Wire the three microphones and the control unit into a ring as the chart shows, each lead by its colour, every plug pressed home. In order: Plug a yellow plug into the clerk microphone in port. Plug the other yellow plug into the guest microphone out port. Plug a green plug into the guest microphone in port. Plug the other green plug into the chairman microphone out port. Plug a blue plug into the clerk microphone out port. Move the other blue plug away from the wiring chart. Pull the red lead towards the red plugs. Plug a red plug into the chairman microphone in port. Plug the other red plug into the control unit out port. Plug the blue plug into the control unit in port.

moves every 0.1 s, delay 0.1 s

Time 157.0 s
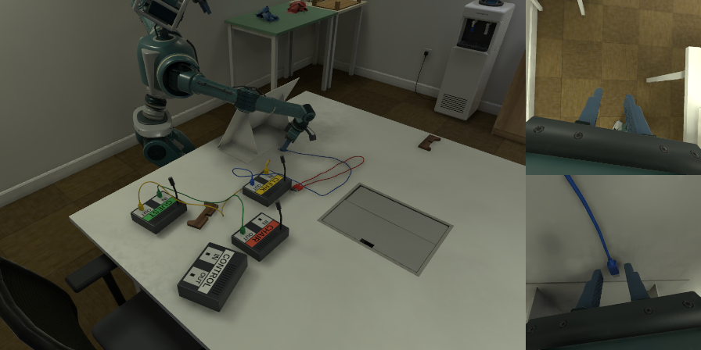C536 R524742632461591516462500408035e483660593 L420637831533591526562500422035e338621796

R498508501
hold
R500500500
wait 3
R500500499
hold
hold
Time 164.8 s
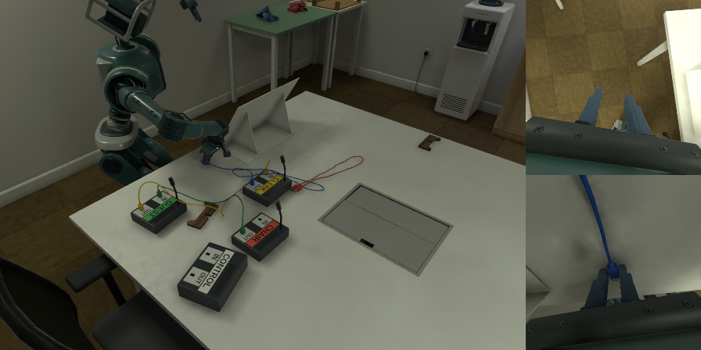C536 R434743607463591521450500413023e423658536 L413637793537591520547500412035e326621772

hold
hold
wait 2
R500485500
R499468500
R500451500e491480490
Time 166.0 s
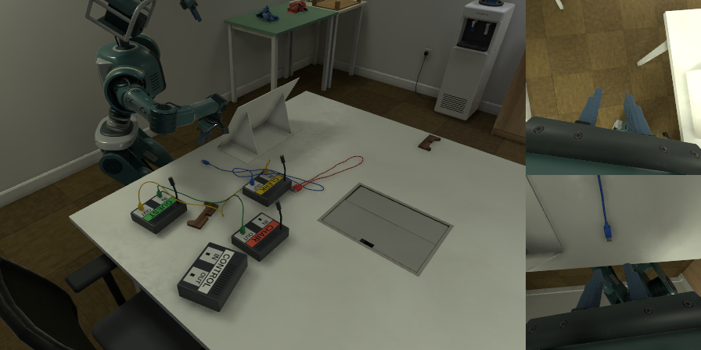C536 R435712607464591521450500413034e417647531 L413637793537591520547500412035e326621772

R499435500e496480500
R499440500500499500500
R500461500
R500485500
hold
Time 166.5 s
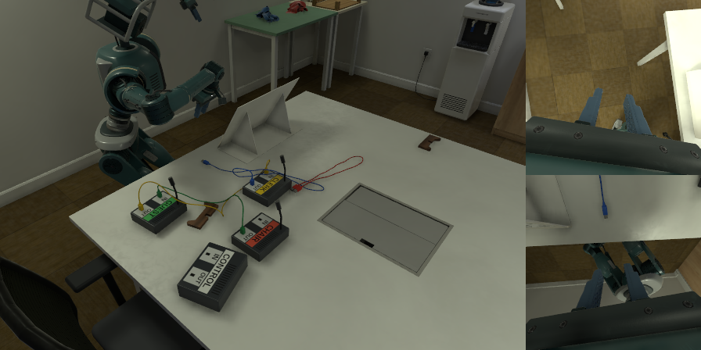C536 R434682607464591521451501413034e415639531 L413637793537591520547500412035e326622772

hold
hold
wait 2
R501501500
hold
hold
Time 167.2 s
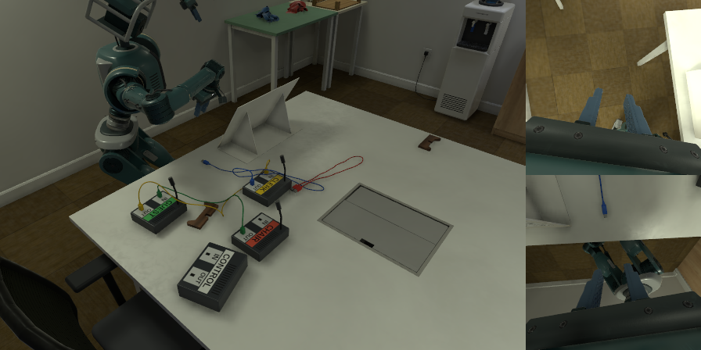C536 R435682607463591521451500413034e415639531 L413637793537591520547500412035e326622772

hold
B504501504
B512505517
B524510534
B536515550
B545518562
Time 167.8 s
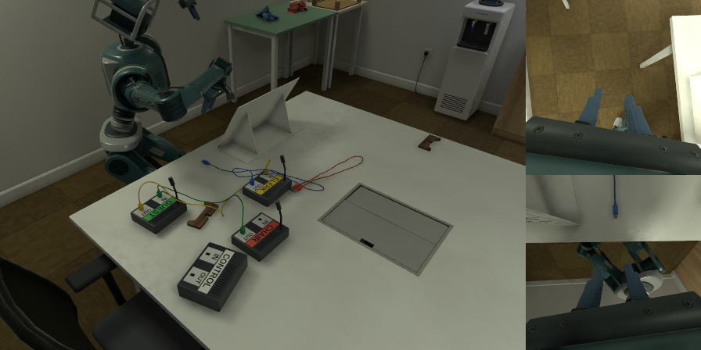C536 R443682616462591519456500410034e425639537 L409637800536591522553500415035e324622774

R501500501 B549520568
B548520568
B543518562
B535515551
B525510535
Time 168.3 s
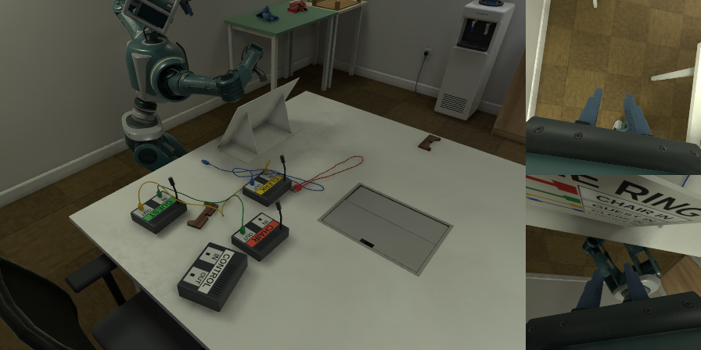C536 R470682653459591509479500402034e470638572 L394638824530591530571500429035e318622779

B512505517
hold
hold
hold
hold
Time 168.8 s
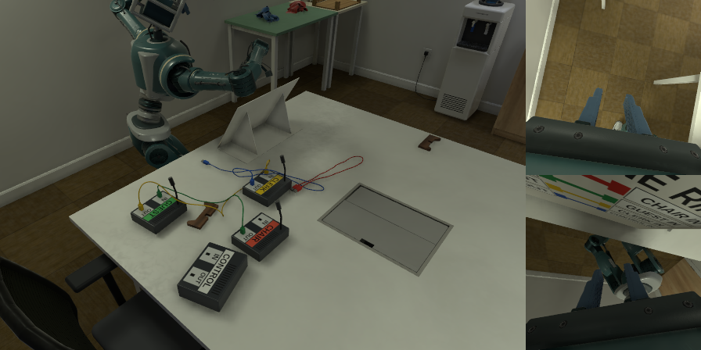C536 R473682661459591507483500401034e480638583 L390637828529591531574500433035e315622780

hold
hold
R516493484500514499503
R532486468500527498505
R540483459499534498500
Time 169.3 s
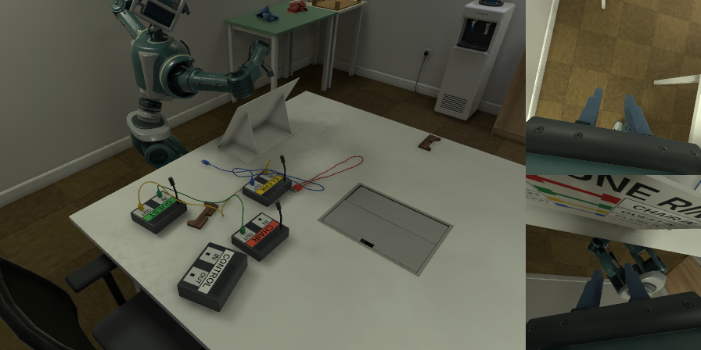C536 R478680657461591512470500404039e479639581 L390638829528591531574500433035e315622780

R540483460499534498503
R540483461498534498500
R540483459498534498500
R541487458498534498500
R542492458497534499503
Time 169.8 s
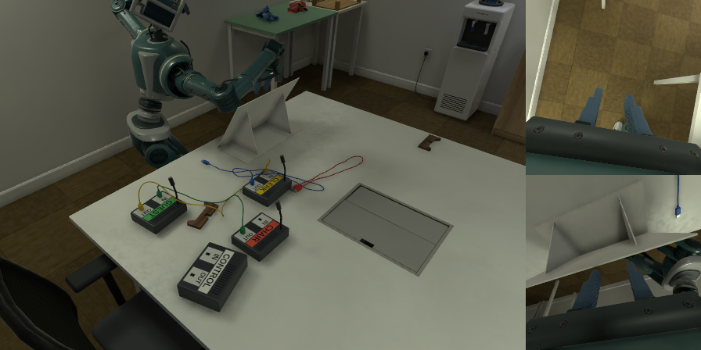C536 R499671635477593530421500439042e466646566 L390637828529591531574500433035e315622780

R542500458497534499500
R542508458497534499500
R541519458497534499500
R541529458497534500500
R540537460497532500500
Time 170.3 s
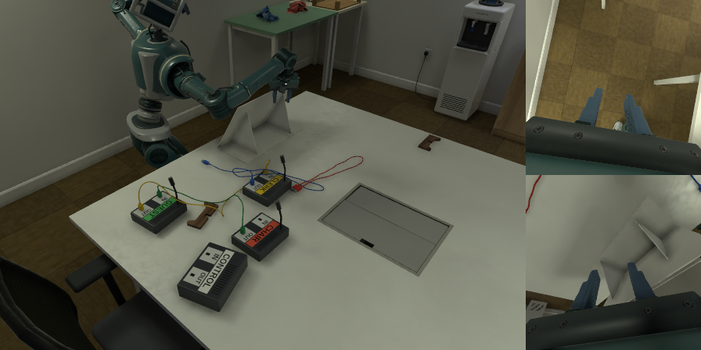C536 R520675613498594533400500495045e460650562 L390637828529591531574500433035e315622780

R538543461497531500500
R537546462498530500500
R536547462498530500500
R536547462498530501500
R536547462498530501500
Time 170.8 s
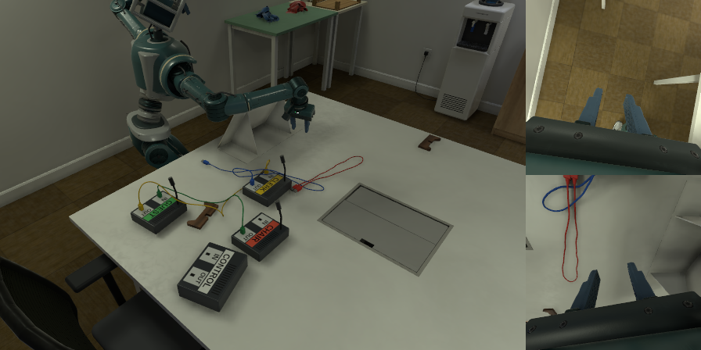C536 R539698593513596526412499548045e458652561 L390637828529591531574500433035e315622780

R536548462497529501500e519497514
R533549465498527501500e524497518 Le499498499
R524549475498520500500
R514545486499511499500
R505529495499504500500
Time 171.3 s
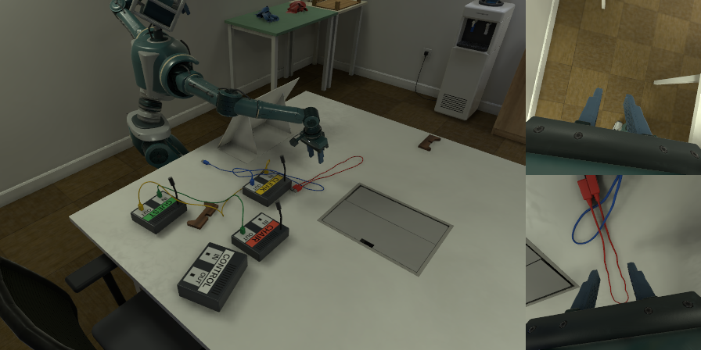C536 R554722576520597516440499580045e468651568 L391637828528591531574500433035e315621780

R502511498
R501501500
hold
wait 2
R499500499
hold
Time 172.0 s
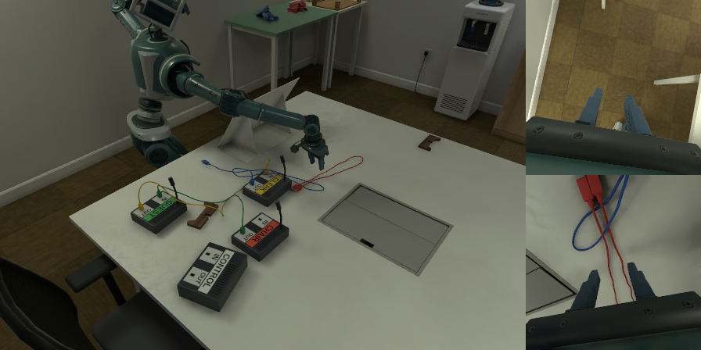C536 R555727575521597515442500581045e471653570 L390637828528591531574500433035e315621780

hold
hold
R503513502
R505526505
R506533506
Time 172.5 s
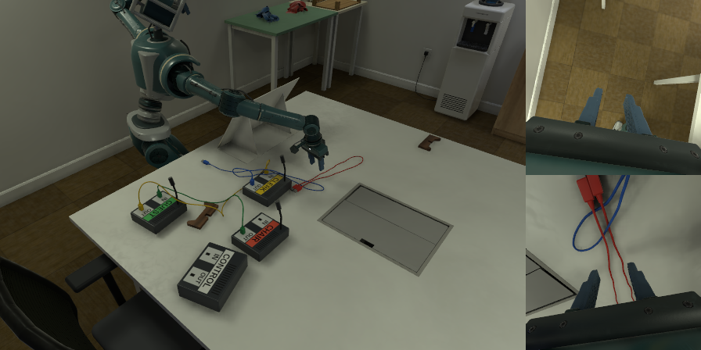C536 R555729575521597515442500581045e472653571 L390637828529591531574500433035e315621780

R506531505
R504523503
R502515502500501499495
R501511501
R501509500
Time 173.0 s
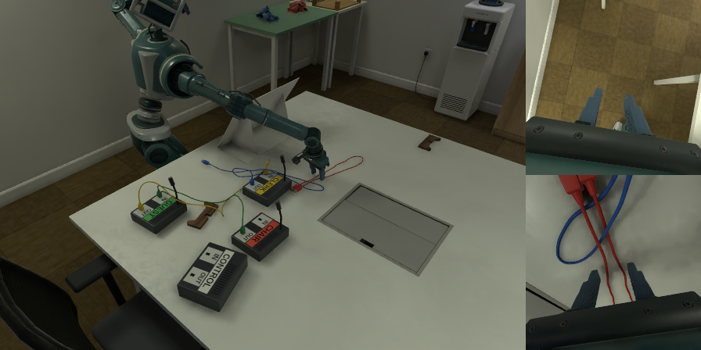C536 R557743577521597515442500582040e477659577 L390637828528591531574500433035e315621780

R500506500
hold
hold
R500503500500499501487
R500502500
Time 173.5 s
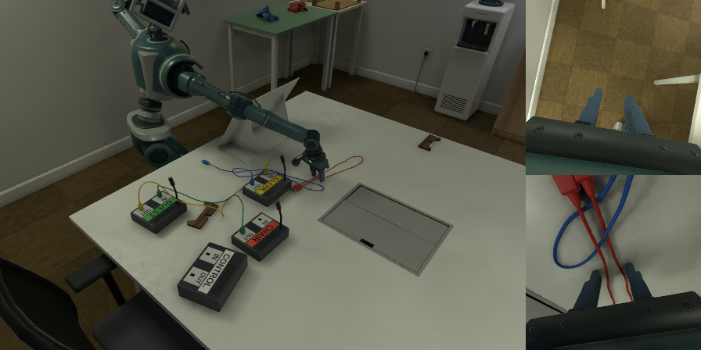C536 R557744577522596515443501582040e477660578 L390637828529591531574500433035e315621780

R500502501
hold
hold
R499502503501500501486
hold
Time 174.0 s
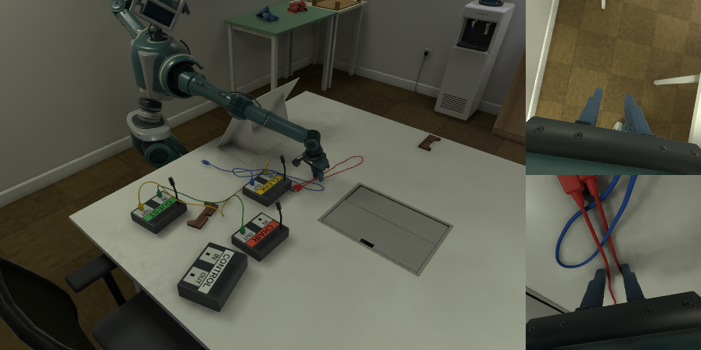C536 R557744576522597514442501582027e478660578 L390637828529591531574500433035e315621780

R499501503
hold
hold
hold
R500501501501500500493
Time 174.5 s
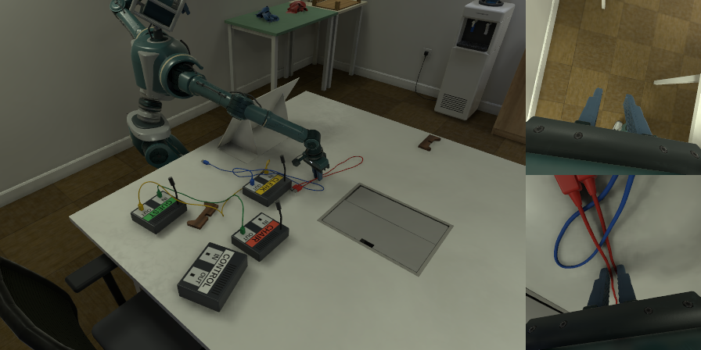C536 R557744577521597514442500582013e478660578 L390637828529591531574500433035e315621780

R500500501501500500493
R500500501500500500491
R500500501
hold
hold
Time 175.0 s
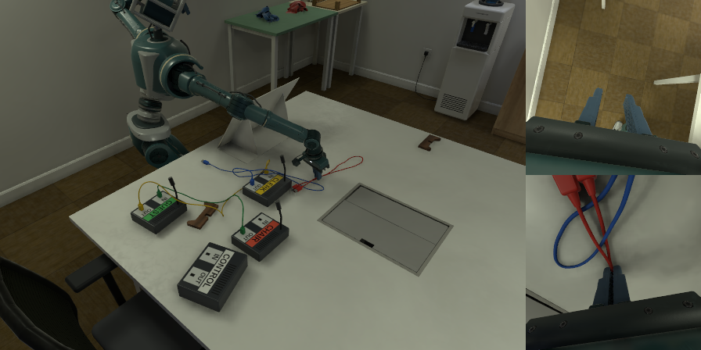C536 R557744577521597515442500582003e478660578 L390637828528591531574500433035e315621780

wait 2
R501500501
R506499507502500498500
R511498514503500496500
R514498517503500495500
R514498517503500495500
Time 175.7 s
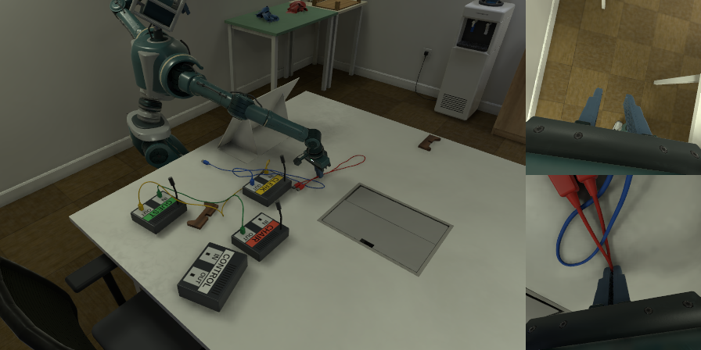C536 R560744581525595517442500582003e478660579 L390637828528591531574500433035e315621780

R514498518503500496500
R513497519503501496500e506499507
R512498520503501496500e504498506
R511498521503502496500e504498505
R510498522503502496500
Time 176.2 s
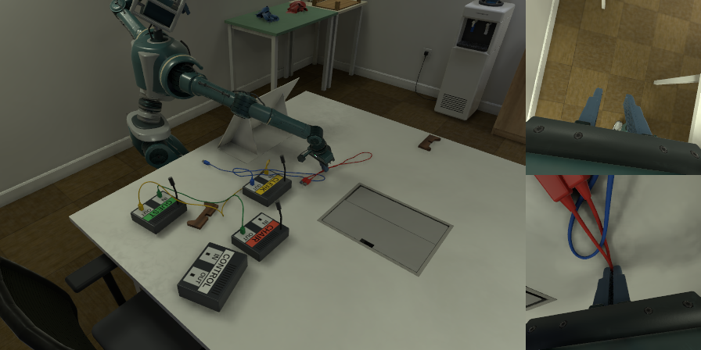C536 R567743591532592522443500582003e481661582 L390637828529591531574500433035e315621780

R509497522502502496500
R508498522502502497500
R508498521502502497500
R505499513
hold
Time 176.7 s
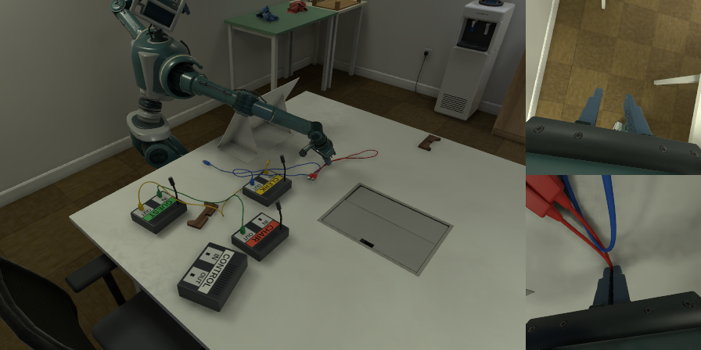C536 R572742602538589524446500584003e483660585 L390637828528591531574500433035e315621780

R500500500
hold
R500498500
R502488501499500501500
R504475502498500503500
R505468502498500504500
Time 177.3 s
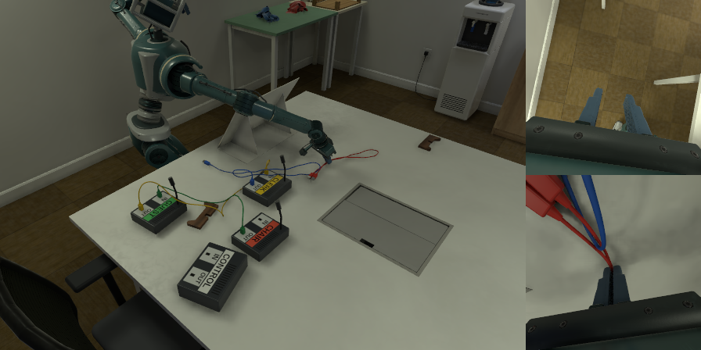C536 R572740602538589524446500584003e483659585 L390637828528591531574500433035e315621780

R504466502498501504500
R502463502498501504500
R500459502497502504500
R499457502497502504500
R498456502497502505500
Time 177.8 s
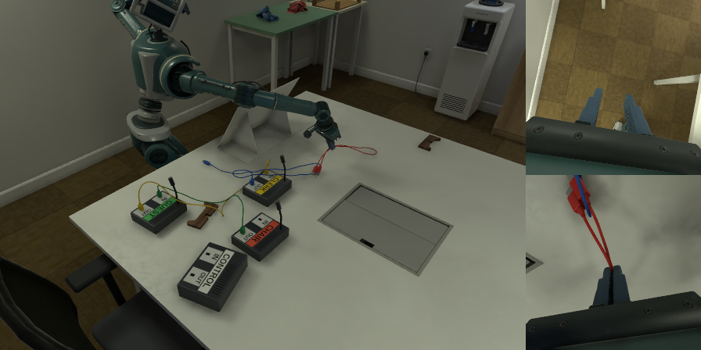C536 R574721604532593520448500585003e484651585 L390637828528591531574500433035e315621780

R497456502497502505500
R497456502497502505500
R497456502497502505500e502480510
R498459502498502504500e502480511
R499474501499502503500
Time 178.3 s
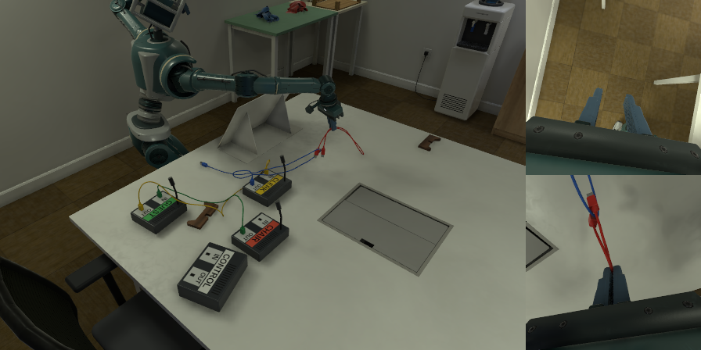C536 R573698605525596514451500587003e484641588 L390637828528591531574500433035e315621780

R499491500
hold
hold
hold
hold
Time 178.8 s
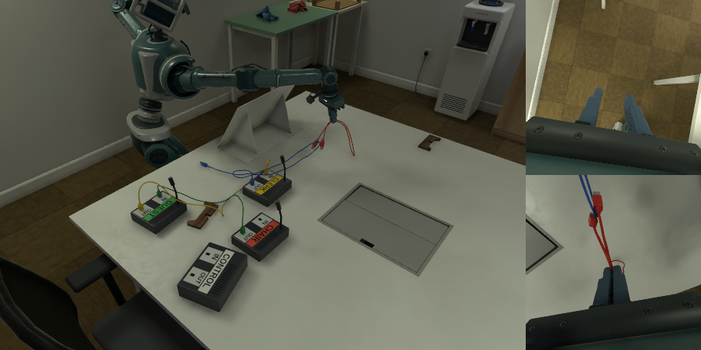C536 R572692605522597513453499588003e485638590 L390637828528591531574500433035e315621780

R500500500
hold
hold
hold
hold
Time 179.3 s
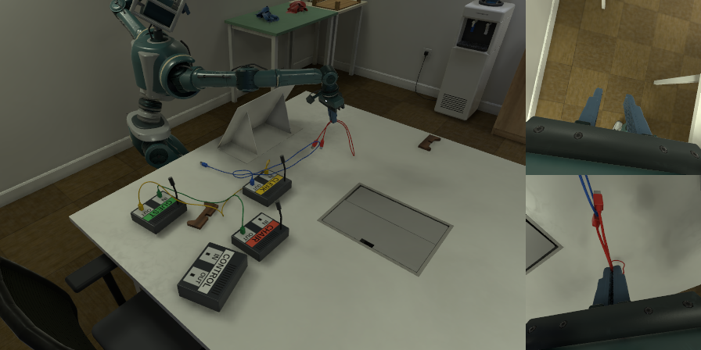C536 R572692605522597513453499588003e485638590 L390637828529591531574500433035e315621780

hold
hold
hold
hold
hold
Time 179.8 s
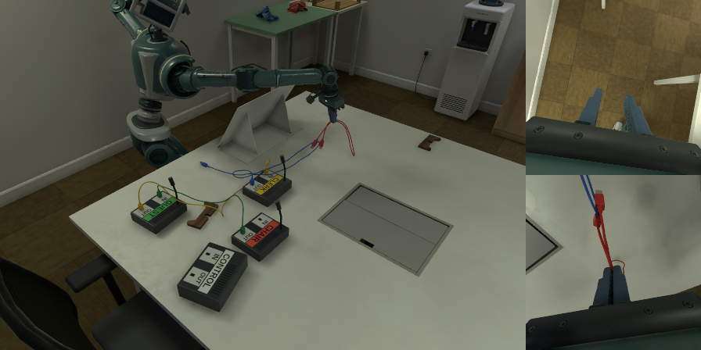C536 R572692605523597513453499588003e485638590 L390637828528591531574500433035e315621780

hold
hold
hold
hold
hold
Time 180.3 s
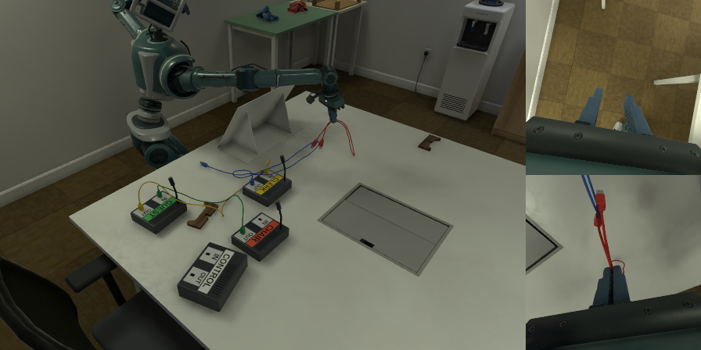C536 R572692605523597513453499588003e485638590 L390637828528591531574500433035e315621780

hold
hold
hold
R503492502506500488500
R506484505512500475500
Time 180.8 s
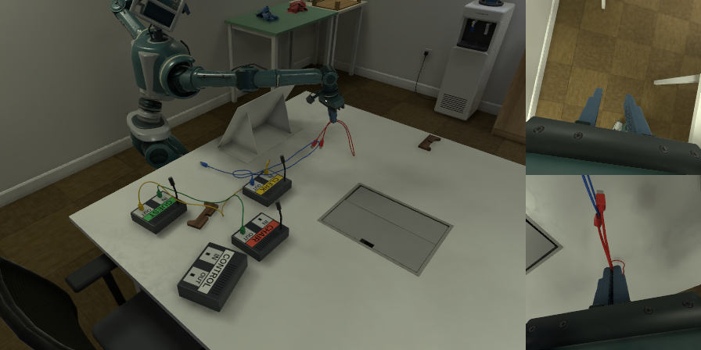C536 R572692605523597513453499588003e485638590 L390637828528591531574500433035e315621780

R505478506517500469500
R505476507518500469500
R504483505512500479500
hold
hold
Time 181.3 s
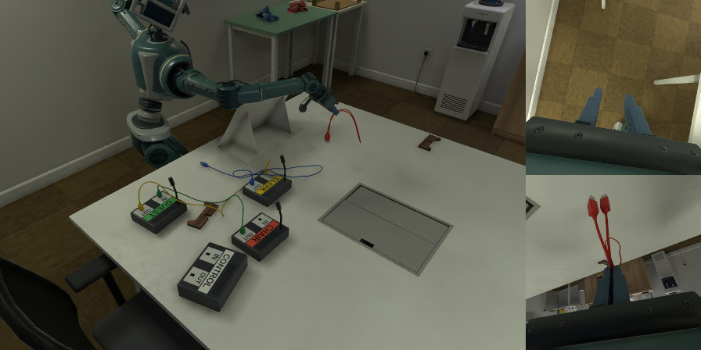C536 R575682607562572533453500588003e469645568 L390637828529591531574500433035e315621780

hold
hold
hold
hold
hold
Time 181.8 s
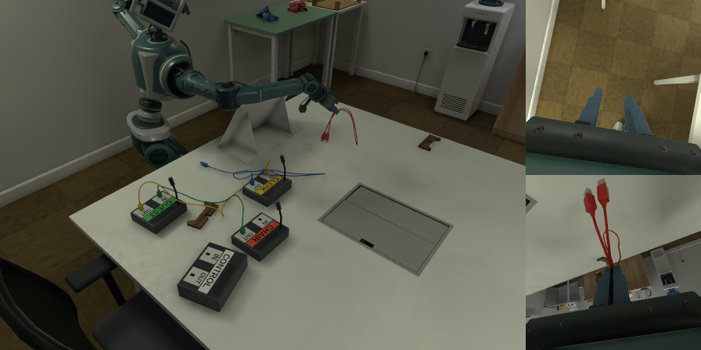C536 R575682608562571534452500588003e468645568 L390637828528591531574500433035e315621780

hold
R490504495498512505500
R480507491496524510500
R476507488496531511500
R476506488497531512500
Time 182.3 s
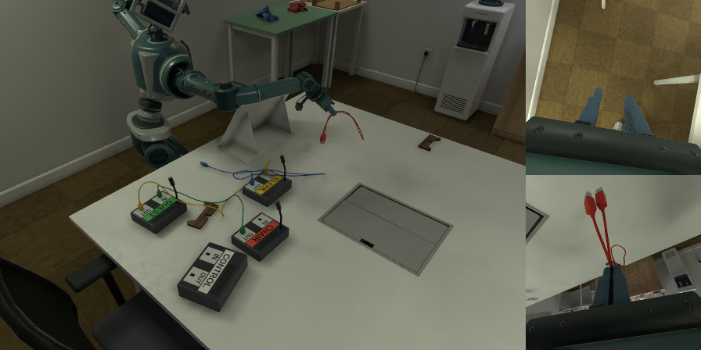C536 R571684606562576522467500594003e467646567 L390637828528591531574500433035e315621780

R475507489499531513500
R474507490500531513500
R473507491501531513500
R473507492502530513500
R473507493504530512500
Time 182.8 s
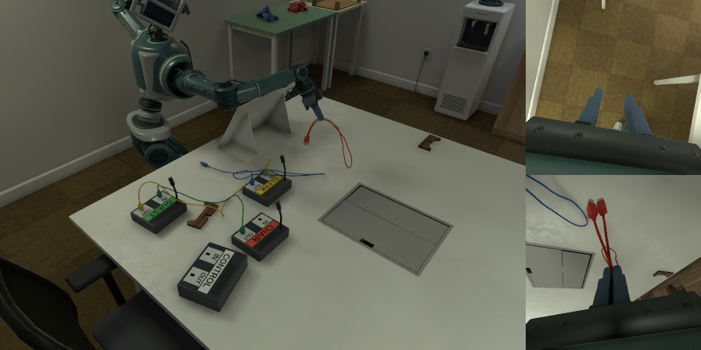C536 R558687601546588490522500598003e468644568 L390637828528591531574500433035e315621780

R473507494505530512500
R472509495507530511500
R473511497508530511500
R475515501509527510500
R478518506509524508500
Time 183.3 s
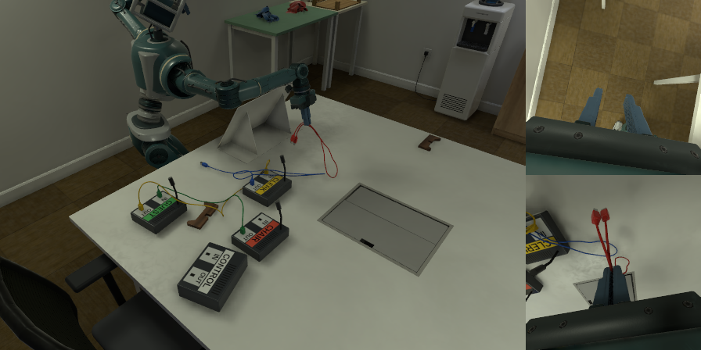C536 R544692598519597482569499572003e469644569 L390637828528591531574500433035e315621780

R483522509508519506500
R488523511507513505500
R492524513506508504500
R493524514505506503500
R494524514505506502500
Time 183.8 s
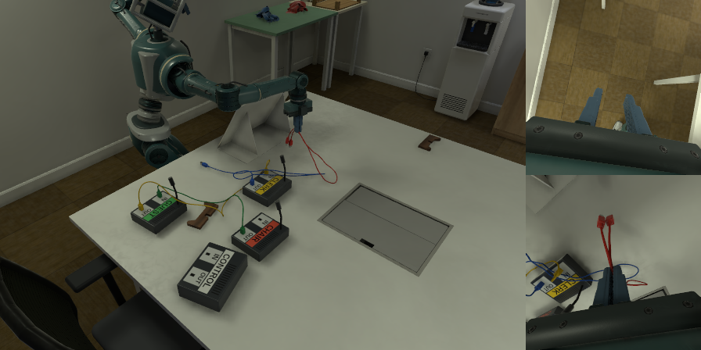C536 R535703602504600492588500548003e468646568 L390637828528591531574500433035e315621780

R495524513505505502500
R497525508504504502500e503500503
R500526501503503501500
R504525494
R505525489
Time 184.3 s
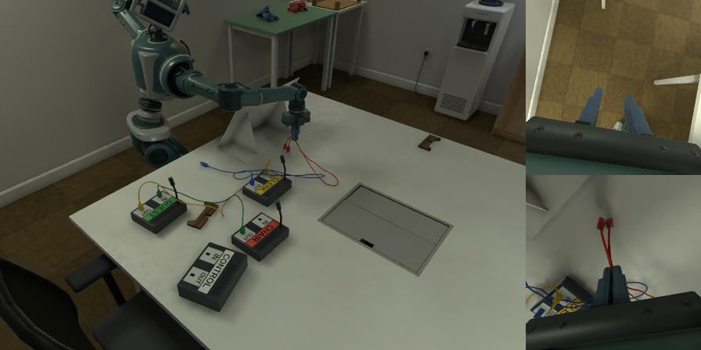C536 R533716607500600499592500540003e470647569 L390637828528591531574500433035e315621780

R506523487
R506523487
R506523487
R505524488500500500500
R505522489
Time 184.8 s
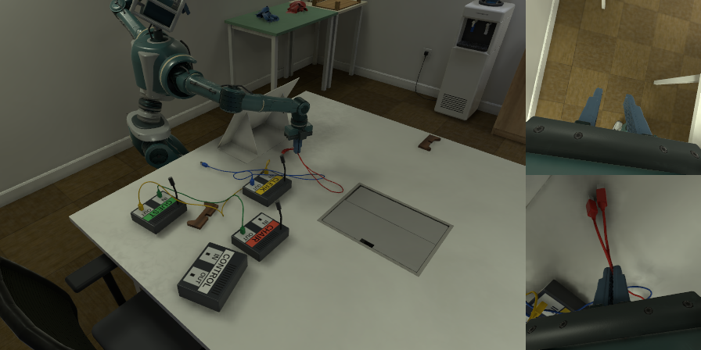C536 R536729601500600500592500540003e471649571 L390637828529591531574500433035e315621780

R504519491
R504518492
R504518492
R504519492
R504517492
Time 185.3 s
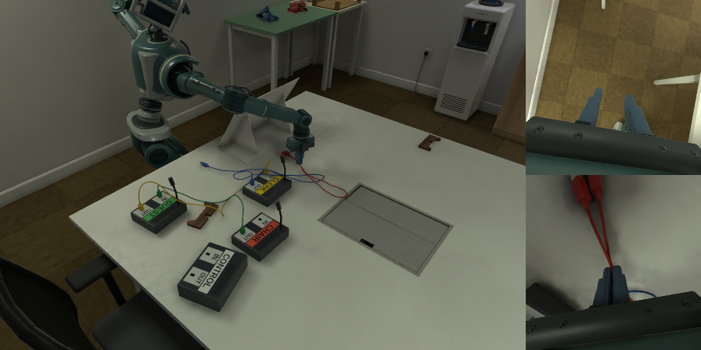C536 R538739596500600499592500540003e474652573 L390637828529591531574500433035e315621780

R502511495
hold
hold
hold
hold
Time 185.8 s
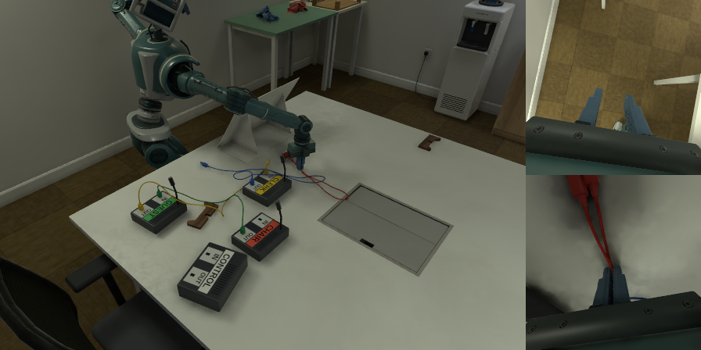C536 R539744594500600499592500540003e475653575 L390637828529591531574500433035e315621780

hold
R500501500501500500511
hold
hold
hold
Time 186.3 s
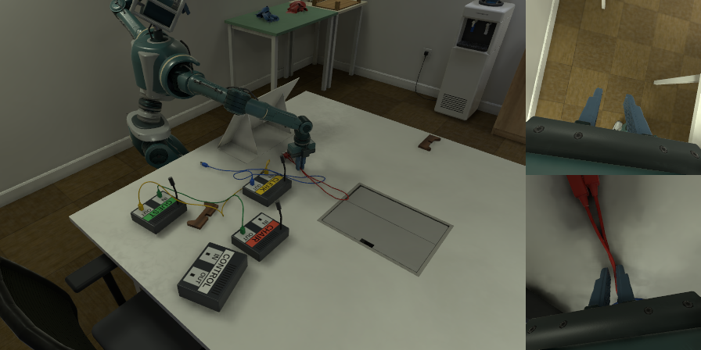C536 R539744594500600500592500540014e475653575 L390637828529591531574500433035e315621780

R500499500500500500514
hold
hold
hold
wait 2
R500486500e495499496
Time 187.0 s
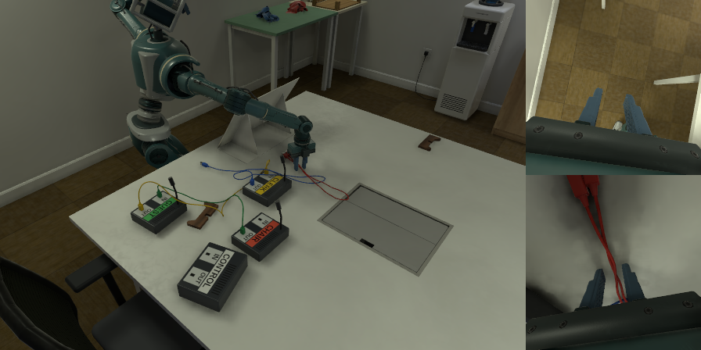C536 R539744594500600500592500540028e475653574 L390637828528591531574500433035e315621780

R500472500499498500500e492497490
R499469501497488499500e491496490
R499478502495477497500
R499486502494471496500
R500491503494469495500
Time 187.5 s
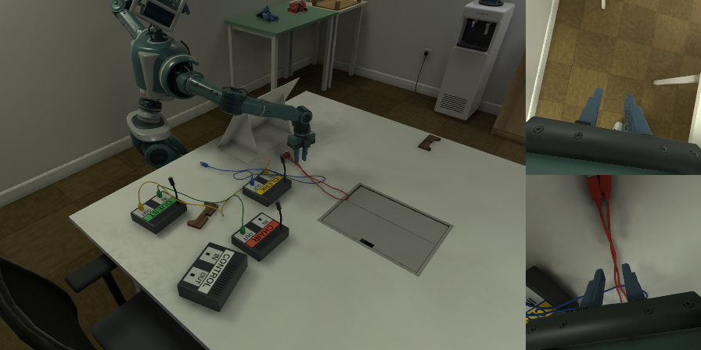C536 R539733594503600497584500554028e472652571 L390637828528591531574500433035e315621780

R500494503494468494500
R500495504495468493500
R500496505497469493500
R501496505498469493500
R501497505498469492500
